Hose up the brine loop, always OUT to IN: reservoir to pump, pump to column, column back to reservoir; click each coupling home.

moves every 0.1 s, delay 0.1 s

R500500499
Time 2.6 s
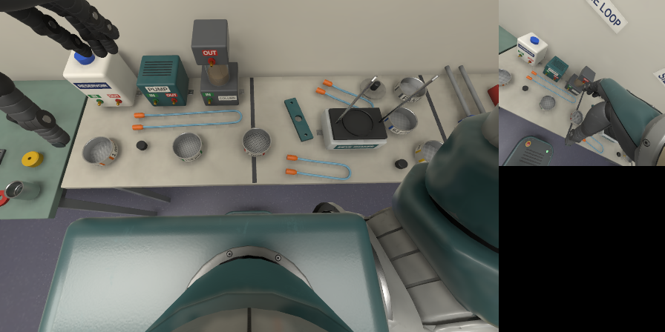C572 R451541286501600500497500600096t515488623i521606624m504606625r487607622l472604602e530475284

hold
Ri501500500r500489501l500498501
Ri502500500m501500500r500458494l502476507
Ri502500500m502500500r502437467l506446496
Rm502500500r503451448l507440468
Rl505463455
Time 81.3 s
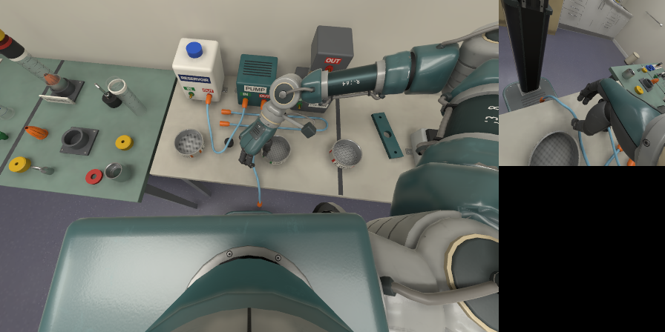C572 R505635299507599489416499445039t515520624i523574625m506574625r490540566l479539560e591553307

R499497480499520502500e518494484
R499498486500514502500e511494489
R499499492500507501500
hold
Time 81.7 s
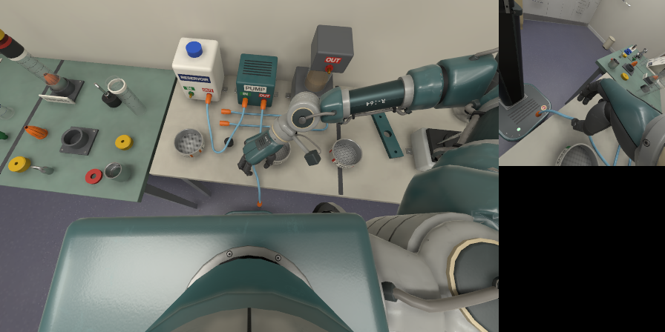C572 R505633291500599487405496469039t515520624i523574625m506574625r490540566l479539560e599550301

hold
hold
R499509498501499500500t500505500i500496500m500495500
R499519497502499500500
R499526496504499501500t500505500i500496500m500495500
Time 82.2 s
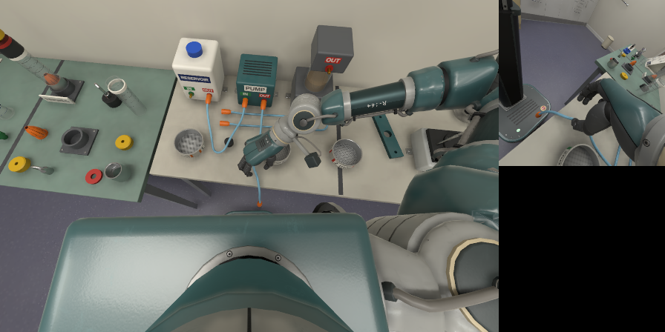C572 R505635291500599488405496469036t515521624i523573625m506572625r490540566l479539560e600551300

R500529496504498501500t500501500i501500500m500499500
R500530496504498501500t501515496i499493498m500493497r500500499l500501499e500523497
R500529497t500502500i500498500m500499500r499500500l500501500e500525495
R500524498t500510497i499495499m500495498r500500499l500500499
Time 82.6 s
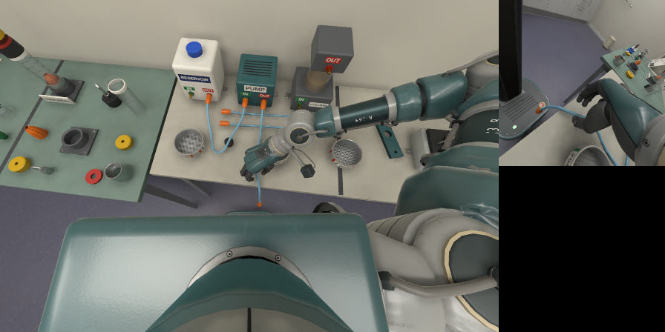C572 R506647290499600493406496467024t516528624i524568625m506567625r490540566l479539559e598558301

R499518499501500500500t502523491i499488497m499488496r500500497l500500498
R498509499t499495501i501501501m500502501r500500501l500499500
Rt499487504l500500501
R499500499t499484504i501507502m501508503r500500502
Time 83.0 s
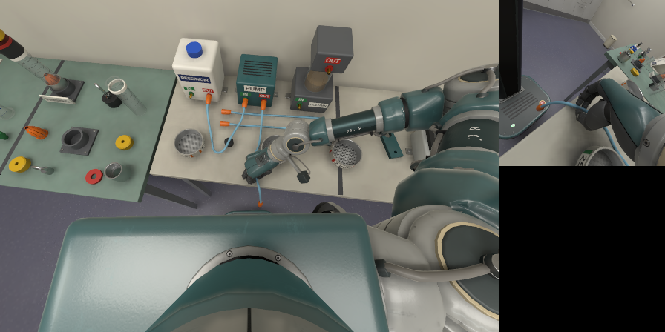C572 R506655289498600494406496467006t516540621i523561624m506560623r490540564l479539558e597565301

Rt500493501i500502500m500503501
Rt500499500
Rm500499500
hold
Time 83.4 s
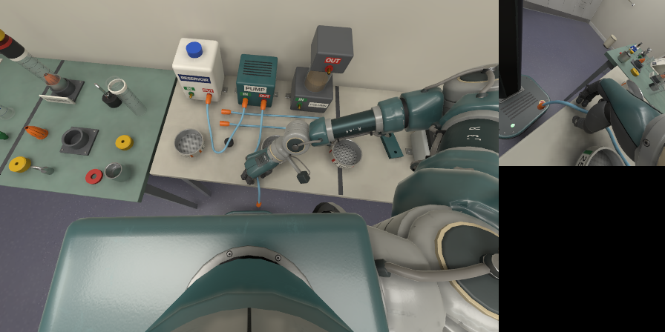C572 R506655289498600494406496467026t515526624i524567625m506568626r490540566l478539559e597565301

hold
hold
hold
hold
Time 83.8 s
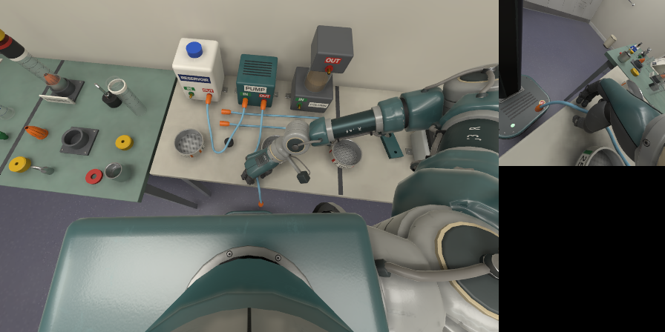C572 R506655289498600494406496467025t515527624i524567625m506567626r490540566l478539559e597565301

hold
hold
hold
hold
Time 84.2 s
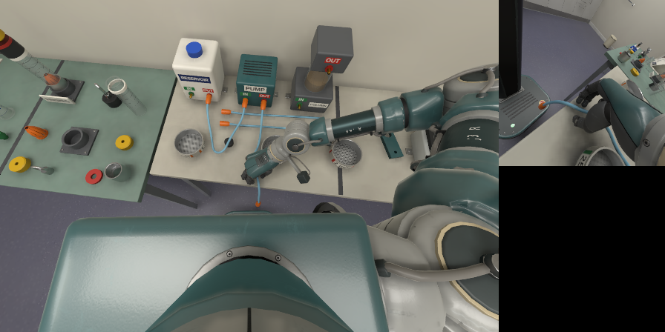C572 R506655289498600494406496467025t515527624i524567625m506567626r490540566l478539559e597565301

hold
hold
hold
hold
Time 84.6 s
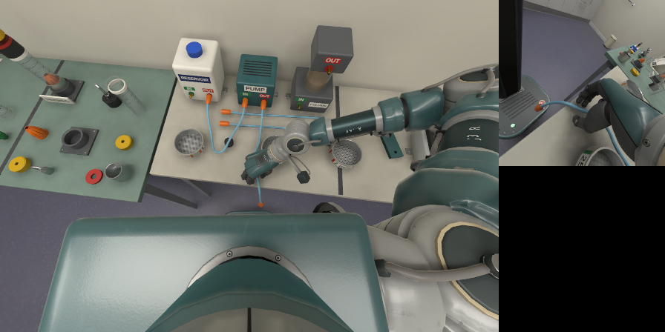C572 R506655289498600494406496467025t515527624i524567625m506567626r490540566l478539559e597565301

hold
hold
hold
hold
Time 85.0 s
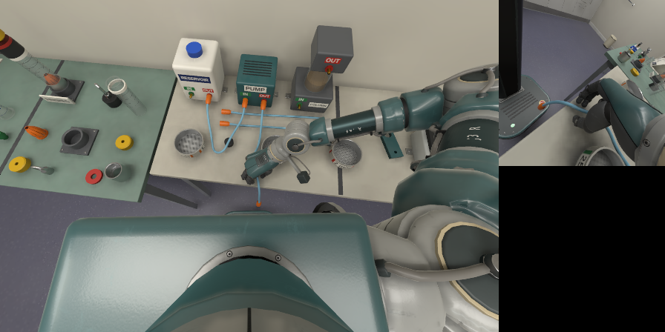C572 R506655289498600494406496467025t515527624i524567625m506567626r490540566l478539559e597565301

hold
hold
Rm500499500
Rt500505500i500496500m500494500
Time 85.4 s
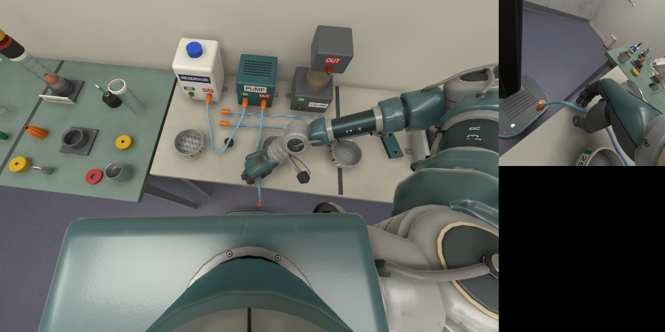C572 R506655289498600494406496467025t515527624i524567625m506567626r490540566l478539559e597565301

R499499499
Rt500505500i500496500m500494500
Rt500504500i500496500m500494500
Rt500504500i500496500m500494500
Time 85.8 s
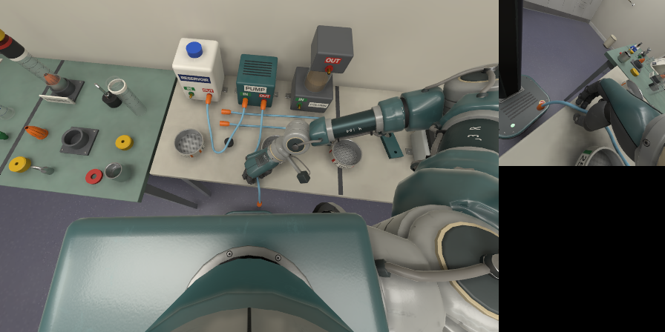C572 R506655289498600494406496467016t515531624i524563625m506561626r490540566l478539559e597565301

Rt500504500i500496500m500494499
Rt500504500i500495500m500494499
Rt500505500i500495500
Rt500505500i500495500m500495500
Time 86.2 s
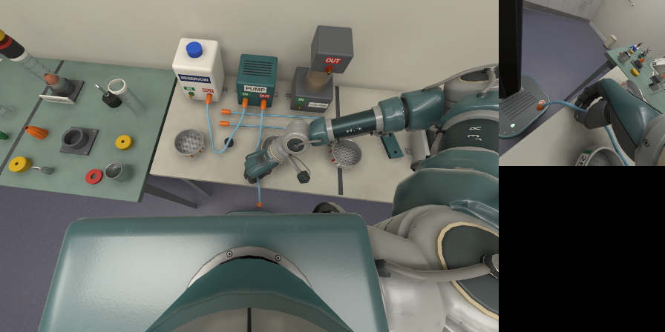C572 R506655289498600494406496467005t515536624i524558625m507553625r490540566l478539559e597565301

Rt500506500i500494500m500494500
Rt500502499i499493499
Ri499492498m499497498
Rt500511497i499495498m499494497
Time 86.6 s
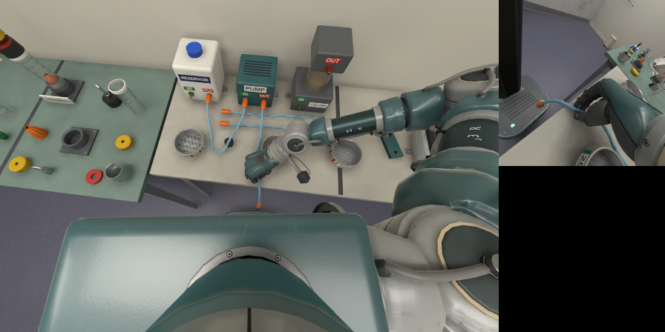C572 R506655289498600494406496467004t515534626i525554627m507552628r490540566l478539559e597565301

Rt501518496i498494498m499492496r500500498l500500499
Rt501522494i497492497m499490495r500500497l501500497
Rt502522492m498489494r500500497
Ri497490496r500500497l501501497
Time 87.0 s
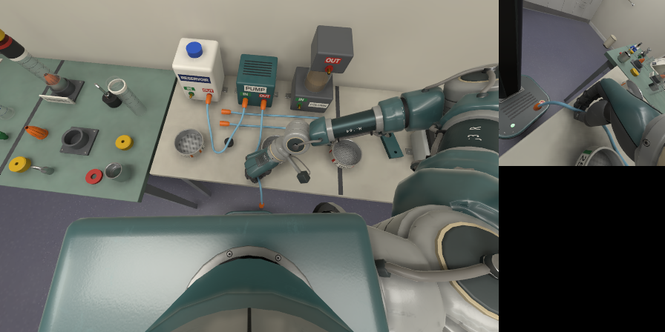C572 R506655289498600494406496467002t515535626i525554626m508551627r490540564l479539558e597565301

R499499499r500500497
Rt502521493r500500497l500500498
Rr500500497l500500498
Rl500500498
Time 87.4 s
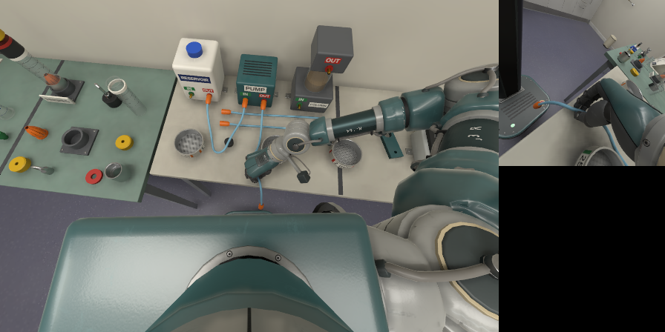C572 R506655289498600494406496467001t515536625i524553626m506551627r490540561l479540555e597564301

Rr500501497l500501498
R499494500l500501498
R500485501500499500500
R501473504499497500500r500501499l500501499
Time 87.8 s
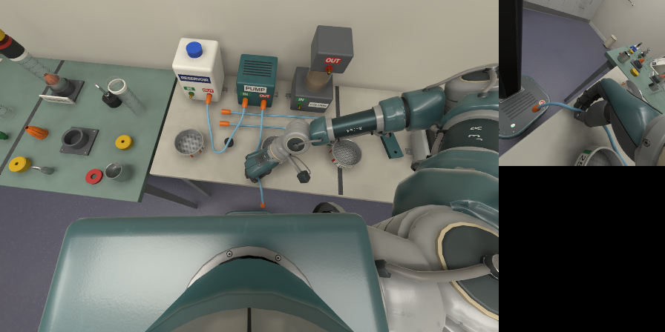C572 R506654290498600494406496467001t515536626i524553626m506551627r490541557l478541552e597564301

R502462508497494499500
R504456511494489498500r499501499
R506455513492485498500r499501499
R507455514490482497500
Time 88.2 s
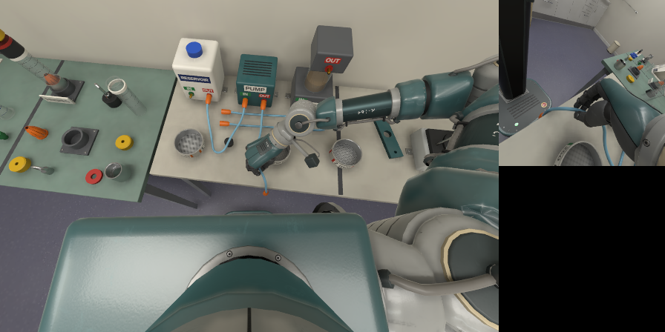C572 R507639293501599489409496458001t515536626i524553626m506551627r490542556l478542551e599556300

R507455514490481496500r500501499
R510458515491480495500
R515464515492478494500r500501500
R522475515493476494500
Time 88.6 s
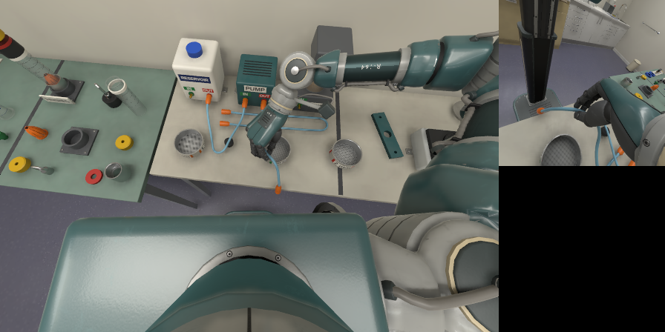C572 R511622299508597479422493438001t515536626i524553626m506551627r490543556l478542551e595549304

R529488515496475494500
R533502513499475494500
R534513509500475495500e492499506
R527521502500474496500e489502508
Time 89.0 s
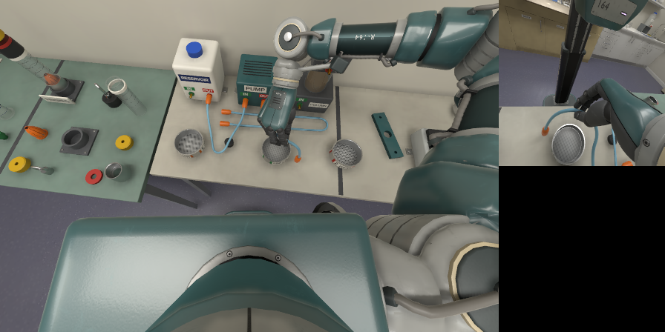C572 R524613306525594478452493413001t515536626i524553626m506551627r490543556l478542551e590546308

R515525494500474496500e485507511
R499527484500475497500
R486528477500476498500
R477531473502477500500
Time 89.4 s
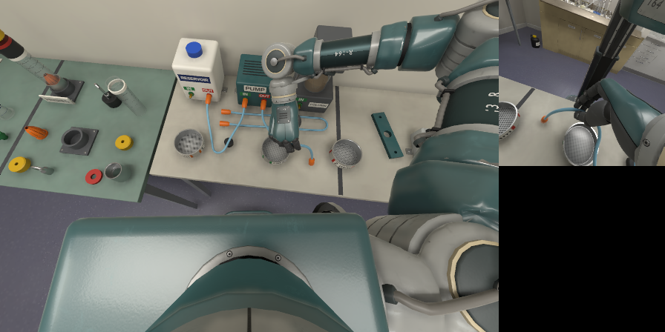C572 R532623305536593489488493401001t515536626i524553626m506551627r490543556l478542551e583549313

R474533474506479503500
R475533477509481507500
R477533481510483510500
R481529486509487511500
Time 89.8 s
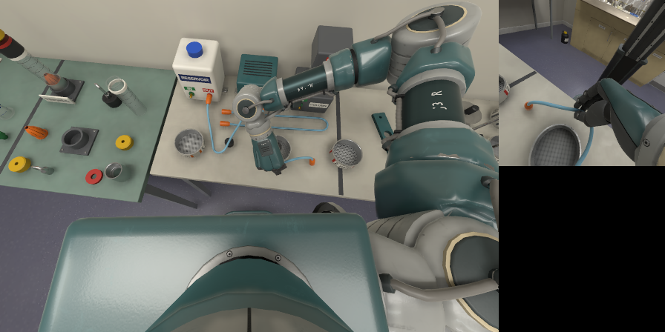C572 R522637295533594508520501402001t515536626i524553626m506551627r490543556l478542551e570557319

R485521490507491509500
R491512494505495506500
R496504497
hold
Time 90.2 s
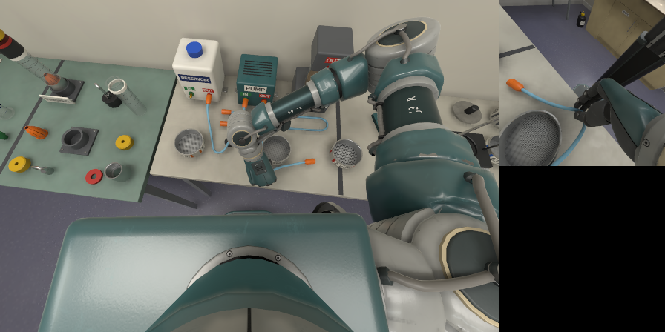C572 R515647291518596522534515407001t515536626i524553626m506550626r490543556l478542551e564563320

hold
hold
hold
hold
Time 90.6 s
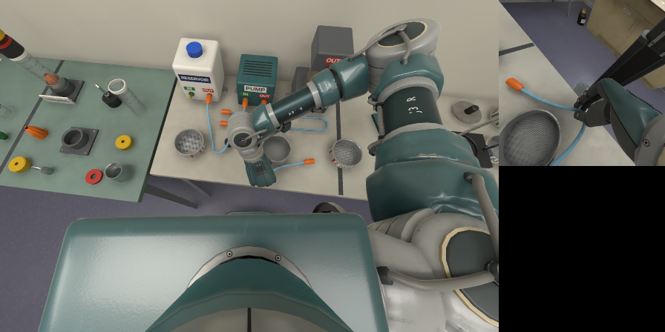C572 R515647291517596522533516407001t515536626i524553626m506550626r490543556l478542551e565563320

hold
hold
hold
Rt501515495i499495498m500496497r500499501l500499501
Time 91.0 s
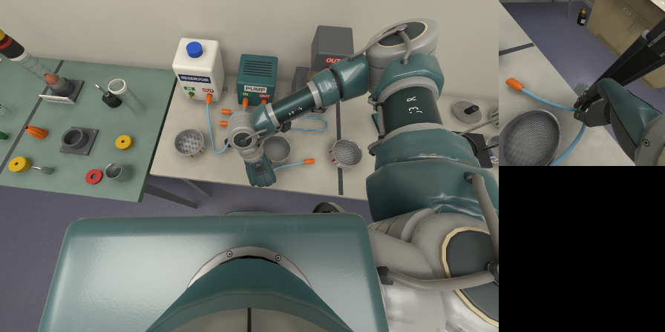C572 R515647291517596522533516407001t515536626i524553626m506550626r490543556l478542551e565563320

Rt500500498i500508500m501509499r500499502
Rt500487499i500519500m500520499r500498505l501497505
Rt500483499i500518499m500522499r500498508l501498507
Rt500484499i499514499r500499507
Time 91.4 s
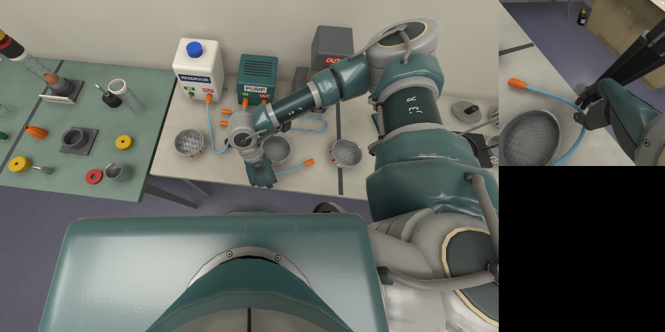C572 R515647291517596522533516407012t515533625i524562626m507559625r490542559l478540553e565563320

Rt500492499i499505499m500506500
R499500499t500499500i500501500m500501500r500500502l500500501
hold
Ri500499500
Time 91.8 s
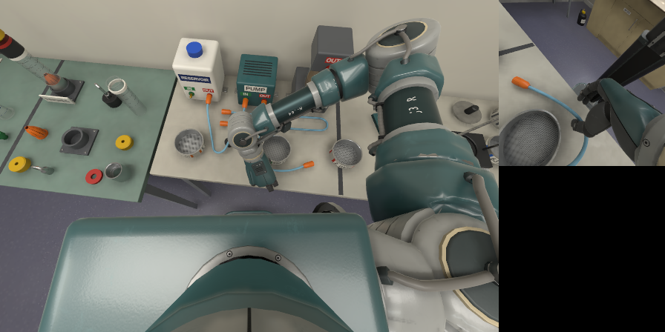C572 R515647291517596522533516407040t515518624i524574625m506574625r490540566l478539559e565563320

hold
hold
R499499499
R501493499
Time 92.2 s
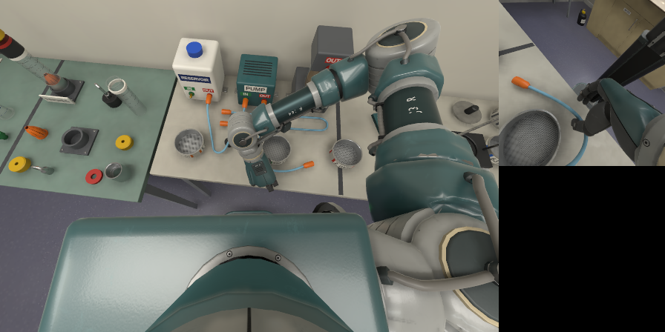C572 R515647291517596522533516407039t515519624i523573625m506574625r490540566l478539559e565563320

R503485499
R511479501499501500500
R521477504497502500500
R532484509495504501500
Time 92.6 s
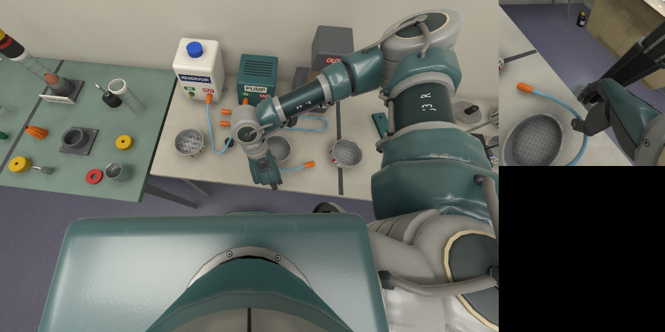C572 R519641292517596521533515407039t515519624i523573625m506574625r490540566l478539559e569559319

R539494513493506502500
R542502517492507502500
R542507519492506502500e536495476
R538510519493505502500
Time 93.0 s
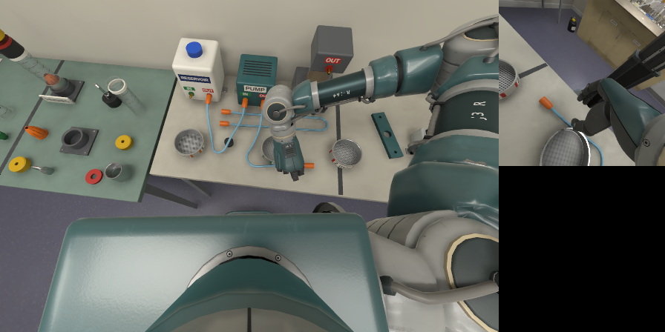C572 R536639298516598509524505403039t515520624i523573625m506574625r490540566l478539559e587554310

R533510517494505502500
R525509513496504501500
R518507510497502501500
R509503505
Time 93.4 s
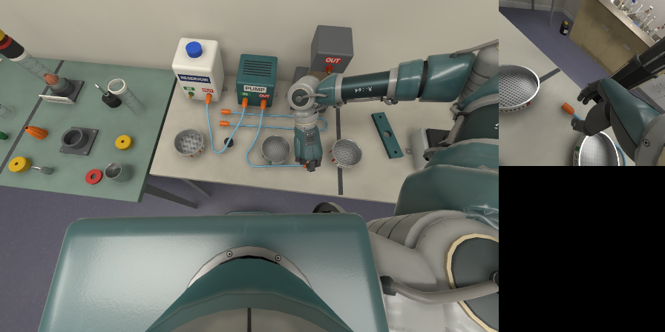C572 R548642304513599500518498402039t515520624i523573625m506574625r490540566l478539559e596554303

R502501501500501500500
hold
hold
hold
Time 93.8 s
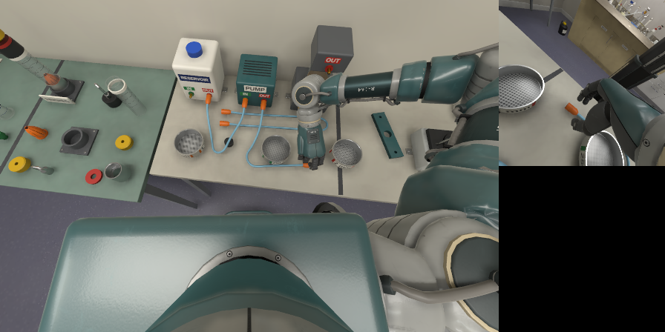C572 R550644306512599499516497401039t515520624i523573625m506574625r490540566l478539559e598554302

hold
hold
hold
R499506495500506499500
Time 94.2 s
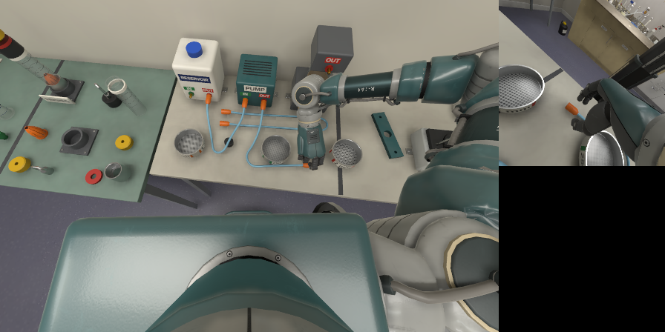C572 R550644306512599499516497401039t515520624i523573625m506574625r490540566l478539559e598554302

R498514491500512499500
R499520491500513500500
R499522493500510500500
R499520496500506500500
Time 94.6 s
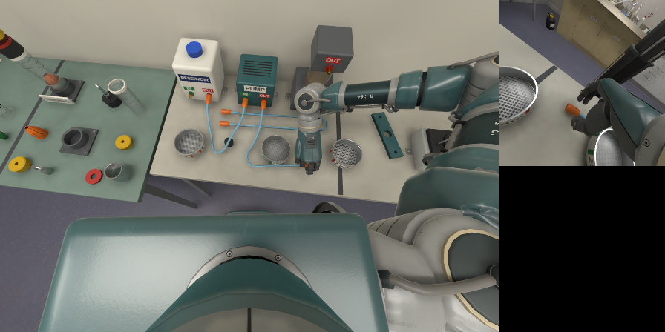C572 R550650303513599497501496400039t515520624i523573625m506574625r490540566l478539559e599557300

R498515498
R499507499
R499502499
hold
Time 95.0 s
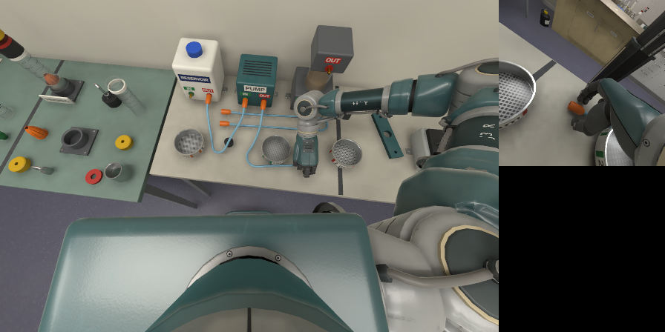C572 R550656302512599496498496400039t515520624i523573625m506574625r490540566l478539559e598561300

hold
R499500499500501500500t500502500i500498500m500498500
Rt500504500i500496500m500496500
R499500499500501500500t500504500i500496500m500496500
Rt500504500i500496500m500496500
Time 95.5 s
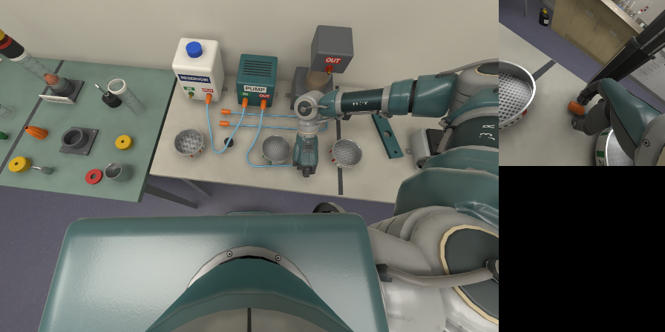C572 R550656302512599496497496400034t515522624i523571625m506571625r490540566l478539559e598561300

Rt500504500i500496500m500496500
Ri500496500m500496500
Rt499504500i500496500m500496500
Rt499504500i500496500m500496500
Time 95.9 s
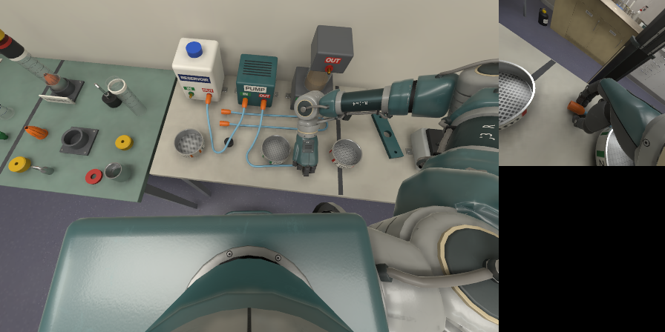C572 R550656302512599496496496400025t516526624i523566625m506566625r490540566l478539559e598561300

Rt500504500i500496500m500496500
Rt500504500i500496500m500496500
Rt500504500i500495500m500496500
Rt500499500i500501500m500495500
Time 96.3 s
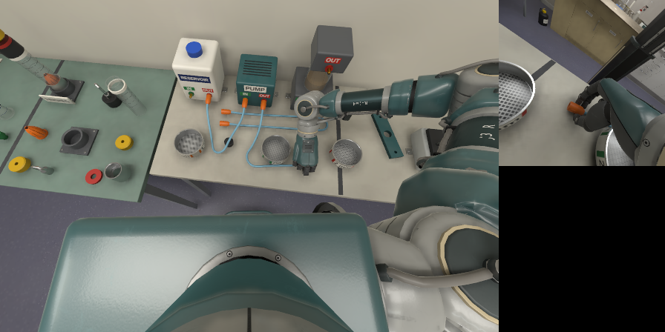C572 R550656302512599496496496400017t515530625i524562626m506561625r490540566l478539559e598561300

Rt501505499i500498499m500498499
Rt501515496i499494498m499496498r500500498l501501498
Rt502518495i499492498m499495497r500500497
Rt501514496i499493498r500500497l501501497
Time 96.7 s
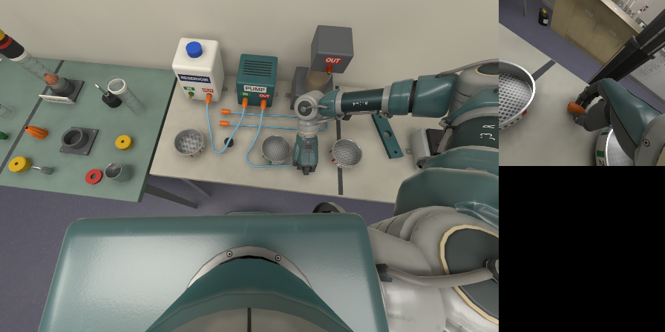C572 R550656302512599496496496400014t515532624i524561625m506560625r490540565l479539558e598561300

Rt502515495i498492497m500493497r500500497
Ri498491497r500500497l500500498
R499498499t502516495r500500497l500500498
R499490499m500493497r500500497l500500498
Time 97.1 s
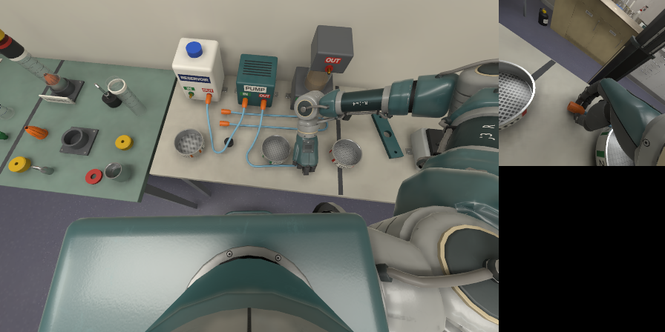C572 R550656302512599496496496400014t515532624i523561625m506560625r490540561l479540555e598561300

R499479500l500501498e505486498
R498466501501496500500t502517494r500501497l500501498
R496457503502491500500i499491497m499492496l500501498
R492458506503482501500t502519493i499490496
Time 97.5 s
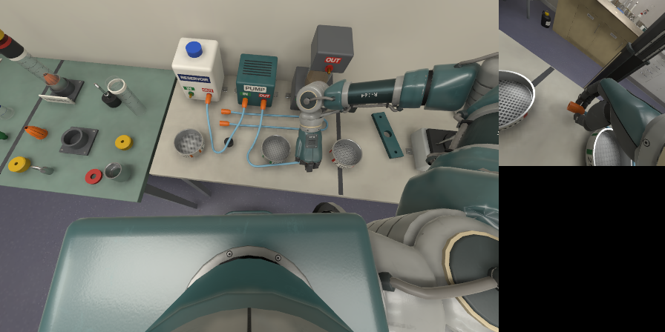C572 R549645303512599497501497400014t515532624i523561625m506560625r490541558l478541552e600556300

R489464509503474501500t502520493i498489496m499491496r500501499l500501499
R488470513503470502500t502521492i498489496m500491496
R489474517503470502500r499501499
R491476522502470502500r499501499
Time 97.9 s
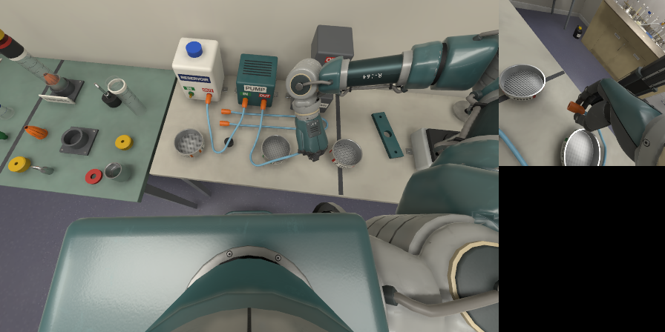C572 R545630308508599506538502408013t515532624i524561625m506560625r490542557l478542551e597548303

R493478528501470501500e485481512
R497482536500470499500
R499487542499470497500
R501498542500470497500
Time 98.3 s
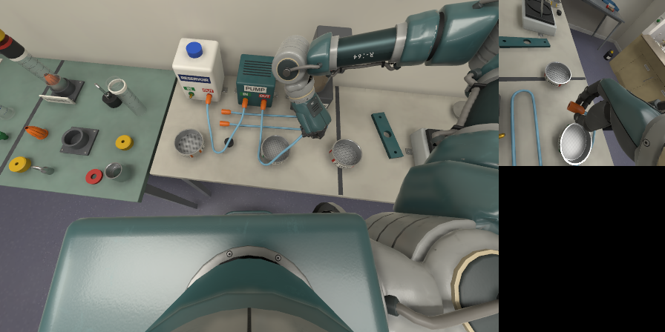C572 R543622323504600509575503434013t515532624i524561625m506560625r490542556l478542551e590541308

R502509539501470497500
R503525534502472497500
R504538530502474498500
R503544520502482499500
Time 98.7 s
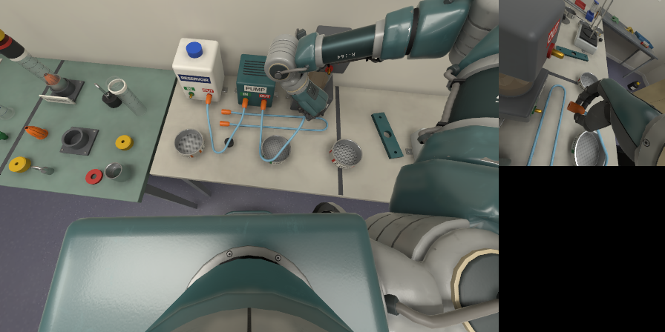C572 R544628339503599511596500472013t515532624i524561625m506560625r490542556l478542551e584541313

R501544511501491500500e490520507
R500536504501497500500
R500525501501499500500
R500513499
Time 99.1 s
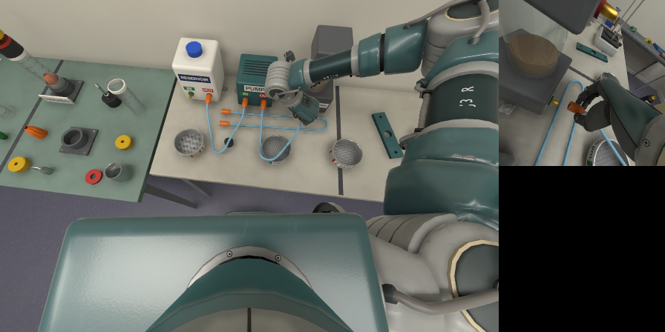C572 R545645344502599512599500485013t515532624i524561625m506560625r490542556l478542551e579549315

hold
R499500499
hold
hold
R499500502500501500500
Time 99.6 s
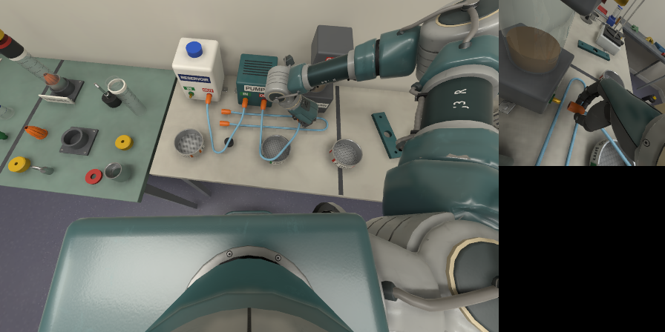C572 R545647344502599513599500485013t515532624i524561625m506560625r490542556l478542551e578551316

R499501506
R498501507499501500500
R498501507499501500500
R499500506
